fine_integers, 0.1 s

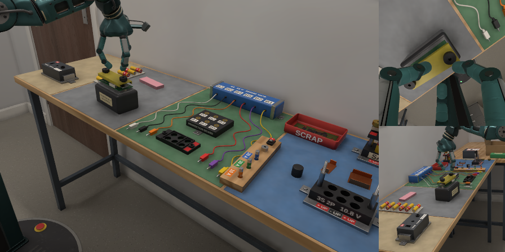R 220 441 959, 1 -5 -100, 18 -98 6, 39, tips 0 -28 152, 24 14 153, -24 14 152. Base. Camera 917 -247 1272, -45 74 -49, 85 53 2
22032,44109,95933,30735,2842,97,3937,0,-2804,15224,2417,1396,15262,-2425,1400,15221,0,0,0

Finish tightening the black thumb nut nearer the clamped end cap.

20455,44558,96122,30314,5365,150,3969,0,-2812,15221,2454,1402,15272,-2442,1395,15216,-3,0,-1
